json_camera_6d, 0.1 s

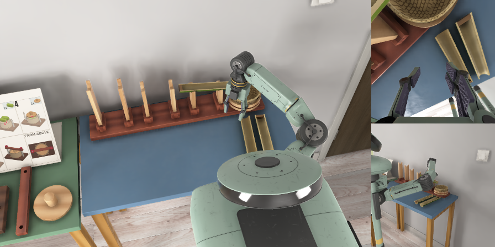R 203 -50 1579, -4 72 69, 87 36 -33, 58. Base. Camera 1341, -5 -61 -79
{"arm": {"position": [0.203, -0.050, 1.579], "rotation": [0.488, -0.591, 0.643, 0.872, 0.360, -0.331], "gripper": 0.058}, "base": [0.000, 0.000, 0.000]}

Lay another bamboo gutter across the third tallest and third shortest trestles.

{"arm": {"position": [0.232, -0.009, 1.581], "rotation": [0.266, -0.647, 0.714, 0.964, 0.178, -0.197], "gripper": 0.058}, "base": [0.000, 0.000, 0.000]}
